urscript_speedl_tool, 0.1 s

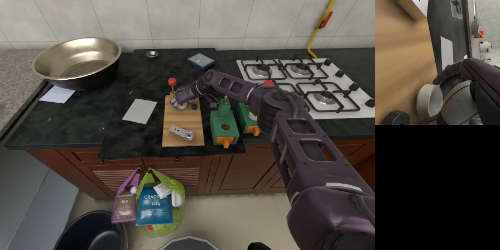R -25 504 545, -17 84 52, -95 0 -31, 53, tips 12 5 105, 20 72 105, 6 70 106, -8 34 56, -18 33 50. Base. Head -11 50. Camera 541, 0 77 64, 100 0 0

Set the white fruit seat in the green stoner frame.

speedl(in_tool([0.000, 0.000, 0.000, 0.00, 0.00, 0.00]), a=5)
rq_move(105)
set_thumb([0.000, 0.010, 0.000])
set_index([0.000, -0.018, 0.000])
set_middle([0.000, -0.016, 0.000])
set_ring([0.000, 0.000, 0.000])
set_little([0.000, 0.000, 0.000])
set_base([0.000, 0.000, 0.00])
set_head([0.00, 0.00])
